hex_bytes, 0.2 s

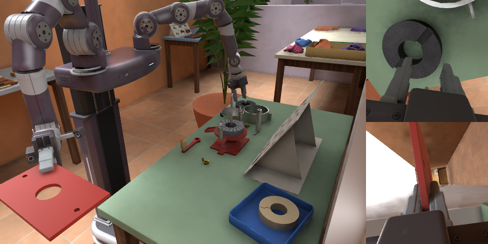R -318 354 490, 42 -1 -91, -1 100 -1, 12. L 290 553 1385, 20 98 7, -92 21 -34, 45. Base. Camera 622, -2 44 90, 100 4 0

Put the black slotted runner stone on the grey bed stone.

804803803800800800FF18038037FD800800800864800800800
